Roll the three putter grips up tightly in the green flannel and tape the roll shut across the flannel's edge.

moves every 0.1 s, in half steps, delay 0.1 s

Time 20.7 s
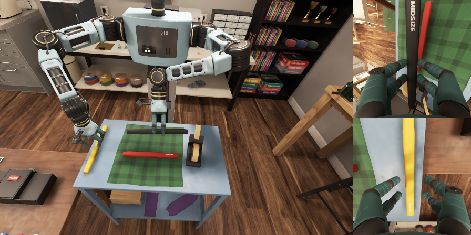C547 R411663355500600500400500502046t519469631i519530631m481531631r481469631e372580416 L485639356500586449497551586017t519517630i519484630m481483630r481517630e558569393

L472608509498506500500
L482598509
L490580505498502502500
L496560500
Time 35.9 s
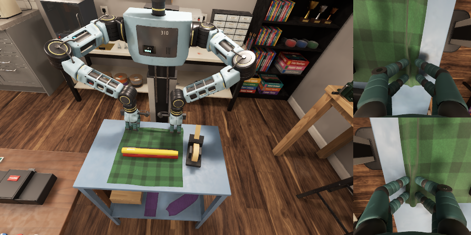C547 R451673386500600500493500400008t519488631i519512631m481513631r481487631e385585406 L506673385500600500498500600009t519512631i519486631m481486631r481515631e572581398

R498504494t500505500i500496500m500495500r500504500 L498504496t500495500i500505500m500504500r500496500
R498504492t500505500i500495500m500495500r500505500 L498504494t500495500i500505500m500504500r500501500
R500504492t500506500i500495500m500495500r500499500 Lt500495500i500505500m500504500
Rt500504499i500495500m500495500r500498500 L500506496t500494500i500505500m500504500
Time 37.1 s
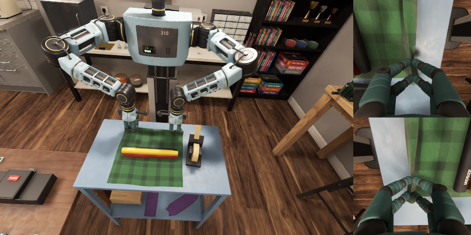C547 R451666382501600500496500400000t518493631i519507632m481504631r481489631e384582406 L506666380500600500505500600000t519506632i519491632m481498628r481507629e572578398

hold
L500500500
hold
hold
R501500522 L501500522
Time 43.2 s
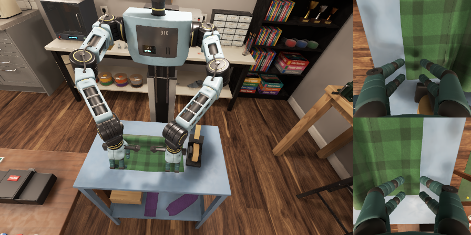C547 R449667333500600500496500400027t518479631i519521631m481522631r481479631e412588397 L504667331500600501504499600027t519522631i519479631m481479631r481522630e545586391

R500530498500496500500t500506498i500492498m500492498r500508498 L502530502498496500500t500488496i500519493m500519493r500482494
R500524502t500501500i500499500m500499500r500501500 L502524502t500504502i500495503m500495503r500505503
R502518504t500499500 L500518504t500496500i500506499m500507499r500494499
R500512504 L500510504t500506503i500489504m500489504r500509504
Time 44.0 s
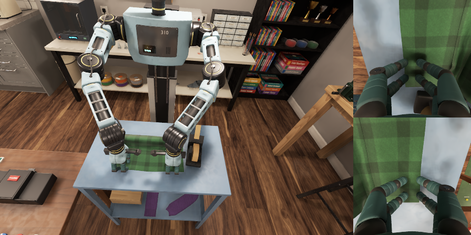C547 R449673332500600500498500400018t518483630i519516630m481517630r481484630e417592397 L504673331500600500501500600016t518516630i519484630m481485630r481515630e542590392

Rt501497501m500504502r500496501 Lt500505502i500495502m500493502r500506502
Lt500505501i500498501r500507501
Rt500497501i500505502m500504502r500495502 Lt500505501r500507501
Rt500497501i500501501m500505502 Lm500499500r500506501
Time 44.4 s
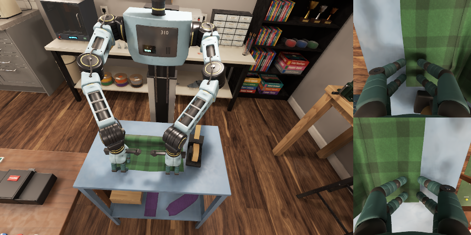C547 R449673332500600500498500400021t519482631i519519631m481517630r481483630e417592397 L504673331500600500501500600021t518518631i519481631m481480631r481518631e542590392

Ri500499500r500495502 Lt500504501
Rm500506502r500494502 Lm500501500
Rt500503500i500494499m500498501r500502501 Lt500497501i500506500m500505500r500498501
R500506506t500504501i500494500m500497501r500504501 L502506506t500495500r500496501
R500506508t500505500m500496500r500504500 L502506508t500495500i500506500m500506500
R499506510t500505500i500495500m500495500r500505500 L502506508t500494500i500506500m500506500r500495500
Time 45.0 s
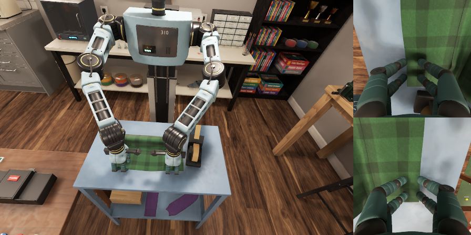C547 R449672332500600500498500400017t519483631i519516631m481516631r481484631e417592397 L504673331500600500501500600017t518517632i519484632m481483631r481518631e542590392

R499506510t500506500i500495500m500495500r500505500 L502506508t500494500i500506500m500506500r500495500
R499506510t500505500i500494500m500495500r500505500 L502506508t500495500i500506500m500506500r500495500
R499506510t500505500i500494500m500495500r500505500 L502506508t500494500i500506500m500506500r500495500
R499506510t500506500i500494500m500495500r500505500 L502506508t500494500i500507499m500506500r500495500
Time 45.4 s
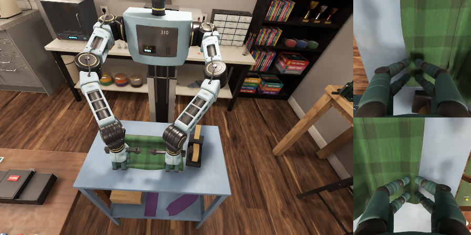C547 R449672333500600500498500400007t519489631i519512632m481511631r481490631e414592397 L504673332500600500501500600006t518511631i519489632m481489631r481513631e544590392

R499506510t500506500i500494499m500495500r500505500 L502506508t500494500i500507499m500506500r500495500
Rt500506499i500494499m500496500r500505500 L502506506t500494499i500506499m500506499r500495500
R500504506t500507499i500493499m500495500r500506500 L502504506t500499499i500507499m500506499r500495500
R499492510500502502500t500502499i500497499m500494500r500506500 L501492510t500500499i500503499m500507499r500494500
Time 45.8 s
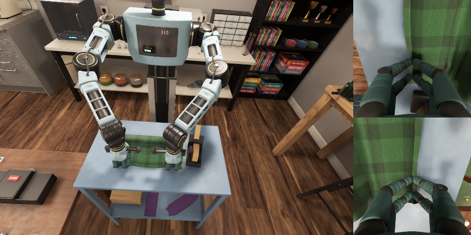C547 R449672335501600500498500400000t519494632i519509632m481507631r481494632e413591397 L504672333500600500501500600000t518507632i519493632m481493632r481509632e545589392

R499478514r500506499 L503478514502504500500m500503498r500493499
R499466518500504500500t500509496i500487494m500489495r500511495 L503466516500506500500t500498499i500504498m500504498
R499462518t500521489i500469482m500472482r500529481 L501462518500506500500t500486493i500521488m500522487r500479488
R499472516t500530479i500457465m500460465r500541464 L501472516t500475485i500536474m500537473r500466474
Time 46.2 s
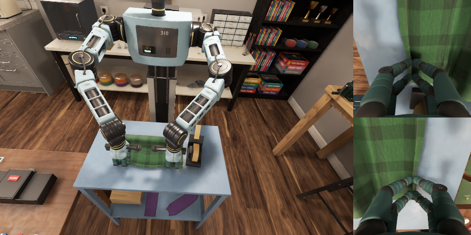C547 R449670336500600499497499400000t519494632i519509633m481507633r481495633e409589397 L504670335500600500503500600000t518508632i519494632m481493632r481506633e549587391

Rt500533475i500453458m500457459r500544458 L499486510t500469478i500543460m500545459r500458460
Rm500458460
Rt500530478i500456460 Li500541461m500543460
hold
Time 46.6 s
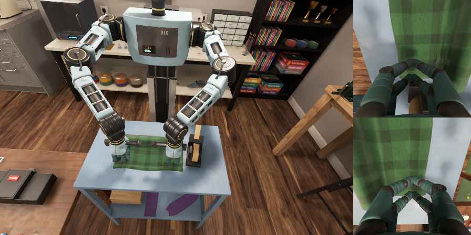C547 R449666338500600499496500400000t519498630i519507632m481505632r481496632e407587397 L504666336500600500504500600000t518505630i519496631m481495632r481504631e551584392

Lt500472479m500542460r500460461
Rt500512493i500476486m500479487r500521486 Lt500477484i500535470m500536469r500466470
Lt500483489i500528479m500529478r500473479
Rt500513492i500474485m500476485r500524484 Lt500489494i500519487m500520486r500481487
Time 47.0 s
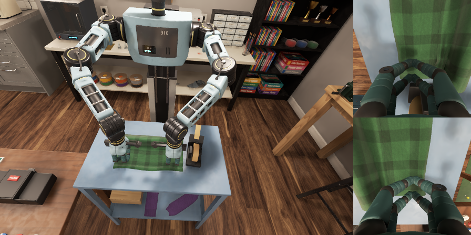C547 R449666337500600500496500400000t519498630i519507632m481505632r481496632e407587397 L504666336500600500504500600000t518505630i519496631m481495631r481504631e551584392

Rt500519488i500468478m500470478r500530478 Lt500496497i500510493m500510493r500490493
Rt500516490i500471481m500473481r500527481 Lt500501500i500501498m500502498r500499498
Rt500513492i500476485m500478485r500522485 Lt500501500m500502499
Rt500508495i500483490m500485490r500516490 Lt500501500i500501499m500502499r500499499
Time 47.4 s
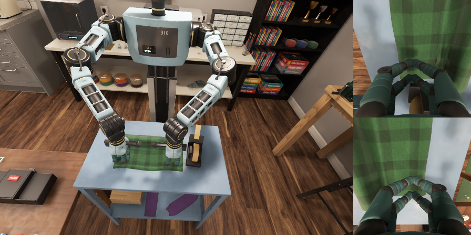C547 R449666337500600500496500400000t519497630i519507632m481505631r481495632e407587397 L504667336500600500504500600000t518507630i519495630m481494630r481506630e551584391

R500500500t500504497i500488493m500490494r500511493 L500500500m500502499
R499508490500498500500t500498499i500496496m500497497r500503496 L501508490500498500500t500504500i500496500m500496500r500503500
R499518480t500486501i500510500m500511500r500489500 L499518480500494500500t500513501i500486501m500486501r500513501
R499524480500496500500t500479501i500520501m500520501r500479501 L499524480t500517501i500480501m500480501r500519501
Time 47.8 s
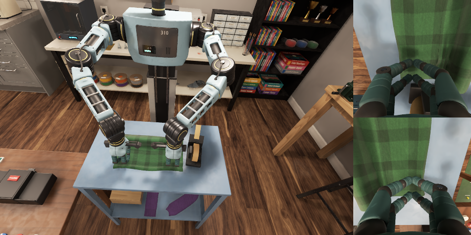C547 R449667336500600500497500400000t519494630i519506630m481506630r481494630e408587397 L504667335500600500504500600001t518510630i519493630m481492630r481509630e550585391

R499526486m500520501r500480501 L499526488500496500500
R500524496t500490500m500513500r500487500 L500522496t500506500i500491500m500490500r500509500
R500522502t500498500i500505500m500505500r500495500 L500520502i500497500m500497500
Rm500501500r500499500 L500514504
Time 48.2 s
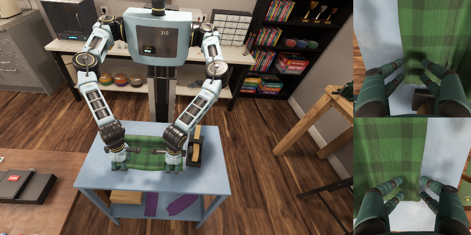C547 R449672333501600500498500400035t519474631i519525632m481525631r481475631e413591397 L504672332500600501501499600034t518525631i519475631m481475631r481525631e545589391

R498506504i500499499m500499500r500501500 Lt500499500m500501500r500499500
Rt500504499i500491497m500493498r500507498 Li500502500m500502499r500498500
Rt500511496i500479493m500482494r500518494 Lt500493498i500512497m500513496r500488497
Rt500517494i500472489m500474490r500526490 Lt500487496i500522492m500522492r500479493
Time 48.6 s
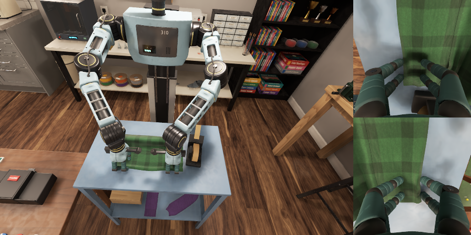C547 R449673334500600500498500400029t519477630i519521630m481522630r481477630e414592397 L504673333500600500501500600032t518524631i519476631m481475631r481525631e544590392

Rt500513496i500480492m500480492r500521492 Lt500485495i500523491m500523491r500477491
Rt500506499i500492498m500492498r500508498 Lt500491498i500513496m500514496r500486496
Rt500500502i500501503m500498502r500502502 Lt500497501i500502501m500502501r500498501
Rt500499502i500504503m500501502r500499502 Lt500501503i500496504m500499503r500501503
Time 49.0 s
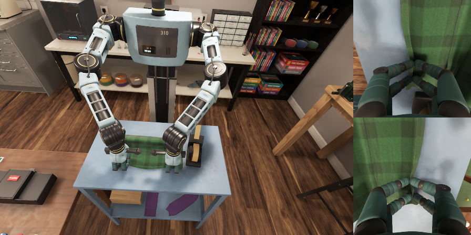C547 R449674333500600500498500400000t519488627i519504625m481508626r481492626e414592397 L504674332500600501501499600000t518511627i519496625m481493626r481508626e544590392

R500498504t500498502i500505503m500502502r500497502 Lt500502502i500495503m500498502r500502502
Rt500498502i500504503m500503502r500497502 Li500495503m500497503r500502502
Rt500498502i500504503m500503502r500497502 Lt500502501
Rt500497502i500503502m500504502r500497502 Lt500502502i500497502m500497502r500503502
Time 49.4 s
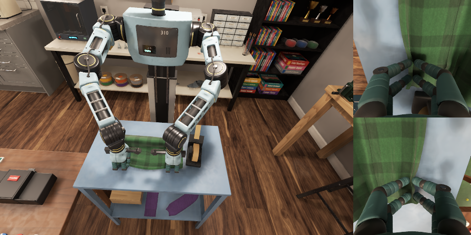C547 R449673333500600500498500400004t519488629i519508628m481510629r481490628e414592397 L504673332500600500501500600004t518511629i519491628m481491629r481509628e544590392

hold
Rt500498501m500502501 Li500498501m500498501
Ri500501501r500498501
Rt500498501 Li500499501
Rt500499501 Li500500501m500500501r500501501
Rt500507498i500487495m500487495r500511496 Lt500493497i500513494m500513494r500488495
R500502506t500518491i500472483m500472484r500527485 L502502506t500482491i500529483m500528483r500473484
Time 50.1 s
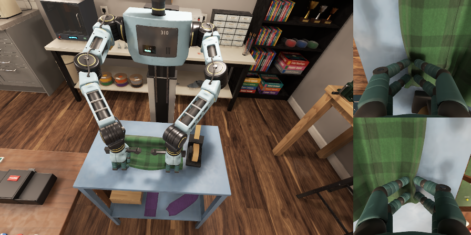C547 R449673333500600500498500400007t519487630i519510630m481513630r481489629e414592397 L504673332500600500501500600007t518511630i519489630m481489630r481511630e544590392

R500502508t500527483i500462469m500461470r500538471 Lt500473483i500539469m500539469r500462470
Rt500526484i500463469m500463471r500536471 L502500506i500537469m500538468r500463469
Rm500463470 Lm500538469
L500500506
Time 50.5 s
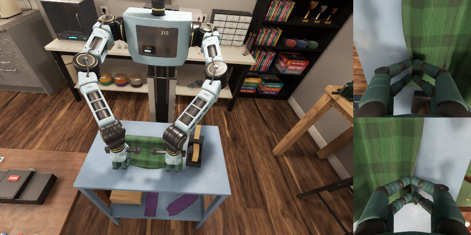C547 R449673334501600500498500400000t519491629i519505628m481508628r481493628e413592397 L504673333500600500501500600000t518509629i519493629m481492629r481508629e545590392

R500490508 L500490508r500463470
R499476514500502500500 L499476514500504500500
R501464518500504500500 L501464516
R501460518500504500500 L501460518500506500500
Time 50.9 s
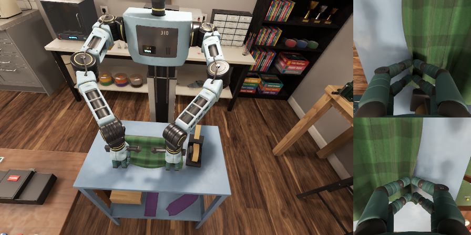C547 R449671335500600500498500400000t519491629i519505628m481508628r481493628e411591397 L504671334500600500502500600000t518509629i519493629m481492629r481508629e546588392

R501470516 L501470514
R500482508500502500500 L502482508
hold
hold
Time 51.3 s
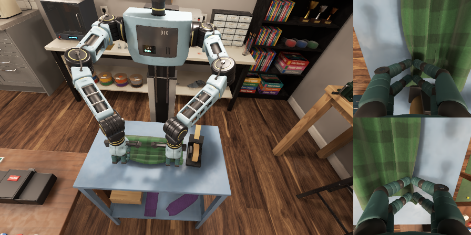C547 R449666337500600500496500400000t519491629i519505628m481508628r481493628e407587397 L504666336500600500505500600000t518509629i519493629m481492629r481508629e550585391

hold
hold
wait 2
R500498506
hold
